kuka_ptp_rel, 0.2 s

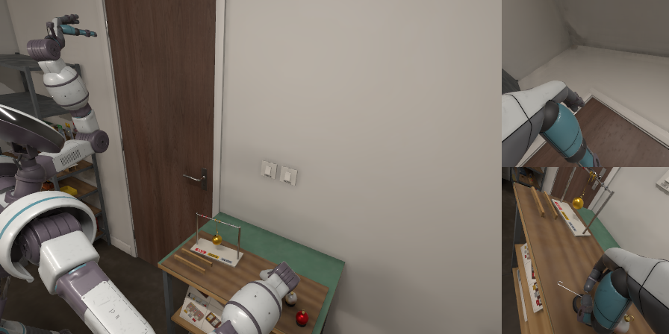R joints 14 67 13 90 94 -68 -56, 574 -642 56, 2 -5 -100, 71 70 -2, 1, tips 24 41 133, 27 70 135, 9 55 82. L joints 110 21 5 115 -9 -91 67, 591 453 986, 99 -5 12, 0 -92 -40, 119, tips 21 14 152, 30 -130 154, 6 -130 154. Torso joints 478. Base. Camera -165 -983 1016, 76 48 -43, 56 -82 7

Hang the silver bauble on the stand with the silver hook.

R: PTP_REL {A1 5.47, A2 1.34, A3 -4.35, A4 -2.19, A5 0.60, A6 -2.84, A7 -7.27}
R: GRIP(0.0)
